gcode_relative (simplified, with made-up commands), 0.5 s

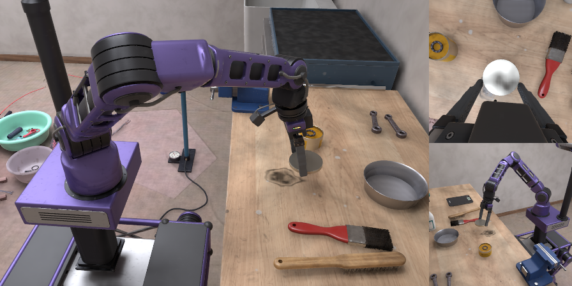R 535 37 88, 24 3 -97, 12 -99 0, 79. Camera 382 -663 649, -6 80 -60, 100 8 0

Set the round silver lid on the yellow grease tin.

G91 G1 X25.5 Y114.4 Z0.8 A0.7 B-5.4 C9.4 S77.0
